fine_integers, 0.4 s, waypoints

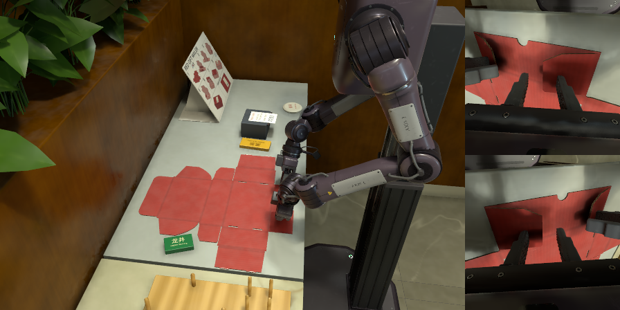R 245 -36 42, 16 43 -89, -7 90 42, 42. L 246 76 41, 15 -43 -89, 8 90 -42, 42. Base. Camera 239 1082 1027, 13 -79 -60, -99 -15 -2
24540,-3645,4191,-481,28963,6508,4156,24560,7635,4149,724,28997,-6495,4191,0,0,0

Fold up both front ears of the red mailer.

24509,-3881,3196,-490,29004,6419,4175,24506,7880,3136,658,29124,-6659,4212,4,28,0
